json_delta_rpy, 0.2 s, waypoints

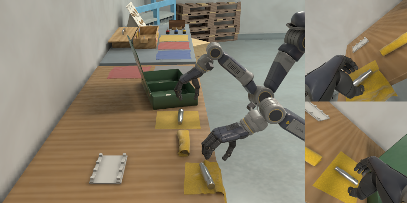R 574 -116 952, 0 0 -100, 100 0 0, 50, tips 15 14 124, 21 79 126, 4 79 125, -12 80 122, -28 81 109. L 494 317 916, 29 2 -96, -95 -5 -29, 50, tips 15 -14 124, 21 -79 125, 4 -79 125, -12 -80 122, -28 -82 109. Base. Camera 621 1350 1542, 7 -92 -38, -100 -6 -4

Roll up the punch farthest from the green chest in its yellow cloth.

{"right": {"position": {"x": 0.6, "y": 0.1, "z": 0.0}, "thumb": {"thumb_x": 0.0, "thumb_y": 0.4, "thumb_z": 0.0}, "index": {"index_x": 0.0, "index_y": 0.1, "index_z": 0.0}, "middle": {"middle_x": 0.1, "middle_y": -0.4, "middle_z": 0.0}, "ring": {"ring_x": 0.0, "ring_y": 0.2, "ring_z": 0.0}, "little": {"little_x": 0.8, "little_y": 0.0, "little_z": -0.2}}, "left": {"position": {"x": 36.0, "y": 12.7, "z": 1.8}, "rotation": {"roll": -0.3, "pitch": 2.8, "yaw": -1.0}, "thumb": {"thumb_x": 0.0, "thumb_y": -0.2, "thumb_z": 0.0}, "index": {"index_x": 0.0, "index_y": 0.1, "index_z": 0.0}, "middle": {"middle_x": 0.0, "middle_y": -0.1, "middle_z": 0.0}, "little": {"little_x": -0.2, "little_y": -0.4, "little_z": 0.2}}, "base": {"forward": -0.2, "left": -0.2, "turn_left": 0.0}}
